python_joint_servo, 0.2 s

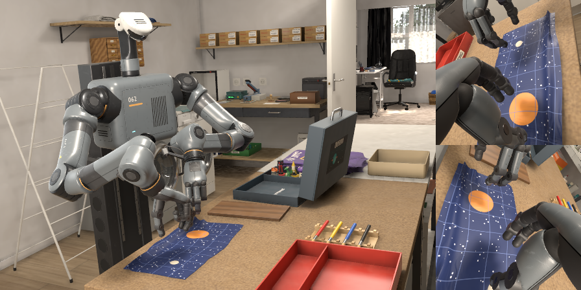R joints 23 38 -1 96 74 -100 -59, 548 -317 82, -1 -1 -100, 16 99 -1, 51, tips 17 13 123, 27 80 125, 6 81 125, -13 41 67. L joints 46 23 -67 113 25 -75 49, 458 -152 80, 0 1 -100, -76 65 1, 52, tips 17 -12 123, 27 -81 125, 6 -81 124, -13 -40 67. Torso joints 638. Base. Camera 1494 -1130 546, -67 71 -19, 73 68 -5
right.servo_j([0.400, 0.668, -0.010, 1.667, 1.300, -1.747, -1.030])
right.gripper.move(0.051)
right.move_thumb(0.017, 0.013, 0.123)
right.move_index(0.027, 0.080, 0.125)
right.move_middle(0.006, 0.081, 0.125)
right.move_ring(-0.013, 0.041, 0.067)
left.servo_j([0.805, 0.408, -1.177, 1.974, 0.431, -1.302, 0.853])
left.gripper.move(0.052)
left.move_thumb(0.017, -0.012, 0.123)
left.move_index(0.027, -0.081, 0.125)
left.move_middle(0.006, -0.081, 0.124)
left.move_ring(-0.013, -0.040, 0.067)
torso.move(0.638)
base.move(0.000, 0.000, 0.000)

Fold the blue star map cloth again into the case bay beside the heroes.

right.servo_j([0.484, 0.679, -0.097, 1.589, 1.362, -1.772, -1.128])
right.move_middle(0.006, 0.080, 0.125)
left.servo_j([0.854, 0.384, -1.175, 1.909, 0.536, -1.210, 0.709])
left.move_middle(0.006, -0.080, 0.124)
left.move_ring(-0.013, -0.040, 0.066)
